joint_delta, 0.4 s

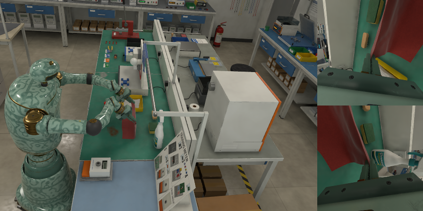R joints 103 12 -96 89 71 -91 23, 649 -4 951, 72 0 -69, 69 -1 72, 2. L joints 73 42 -58 106 63 -94 -9, 650 216 945, 72 0 -69, -69 1 -72, 2. Torso joints 246. Base. Camera 539 -1417 2107, 15 80 -58, 99 -12 9

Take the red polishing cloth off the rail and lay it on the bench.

R467479497413459569438503 L493466491415463564446498 B500500500
